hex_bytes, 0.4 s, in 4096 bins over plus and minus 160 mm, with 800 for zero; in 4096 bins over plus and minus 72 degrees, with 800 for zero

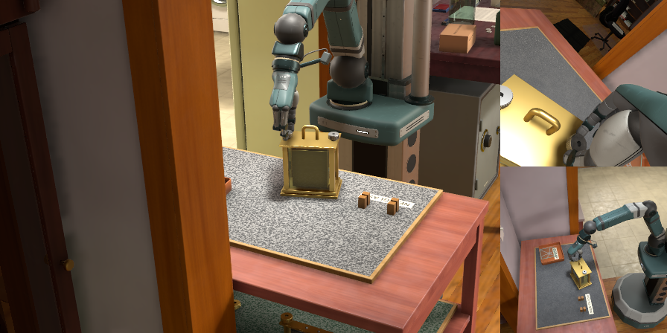R 47 737 1718, 4 99 9, -37 10 -92, 12, tips 15 27 124, 15 64 125, 6 44 74. Base. Camera 897, -2 43 90, 100 5 0

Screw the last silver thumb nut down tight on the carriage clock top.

7DE7ED801714B14B94FFF8168317ED8157C27F08018027C8800800800
